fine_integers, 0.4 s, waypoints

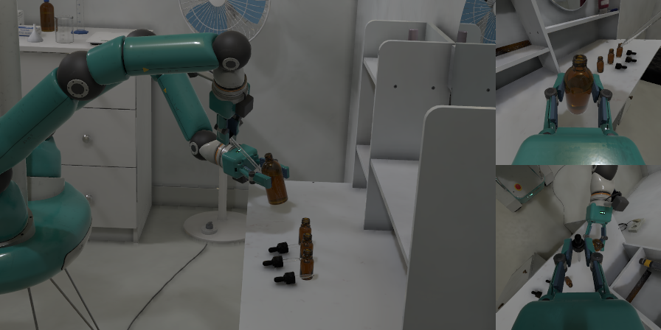R 560 -182 201, -3 56 -83, 57 69 44, 21. L 661 -114 86, 70 -71 -5, -70 -68 -20, 43. Camera 624 -1796 685, -1 95 -32, 100 2 3
56023,-18186,20136,-8270,-27030,-8078,2068,66082,-11369,8562,17779,-9682,18469,4263

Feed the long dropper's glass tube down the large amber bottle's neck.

55408,-16019,23083,-10213,-23779,-9611,47,64239,-11682,8450,17269,-10075,19163,3301
